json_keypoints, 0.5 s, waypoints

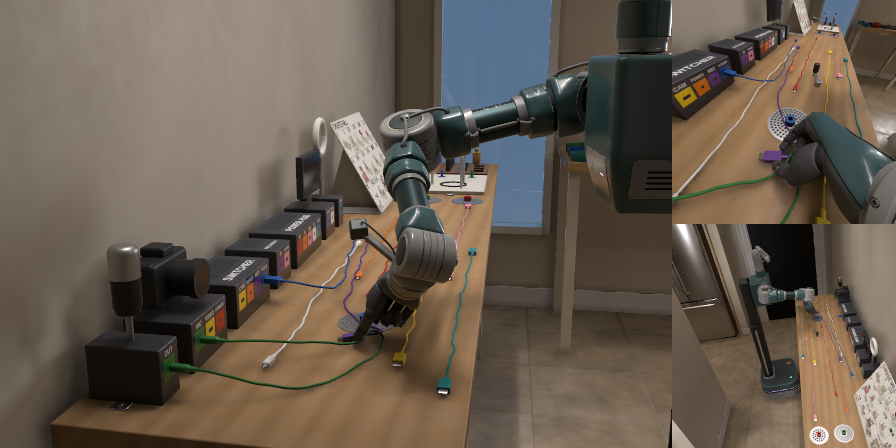R 466 42 21, 52 -5 -85, -9 -100 0, 8, tips 15 31 124, 15 64 125, 7 43 74, -10 41 66, -21 39 59. Base. Camera 345 1136 454, 14 -96 -23, -99 -14 -2
{"arm": {"points": [403.4, 47.3, 123.4, 467.2, 55.4, 21.1, 464.6, 27.9, 21.1], "thumb": [14.6, 30.7, 124.2], "index": [15.1, 63.7, 125.3], "middle": [6.6, 42.9, 74.1], "ring": [-9.9, 40.7, 65.6], "little": [-21.1, 39.2, 59.4]}, "base": [0.0, 0.0, 0.000]}

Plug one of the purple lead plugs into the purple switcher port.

{"arm": {"points": [379.2, 48.8, 148.6, 442.9, 56.8, 46.3, 440.3, 29.6, 46.3], "thumb": [14.6, 30.6, 123.8], "index": [15.0, 63.2, 125.2], "middle": [6.6, 43.0, 74.3], "ring": [-9.9, 40.7, 65.7], "little": [-21.7, 39.0, 59.4]}}
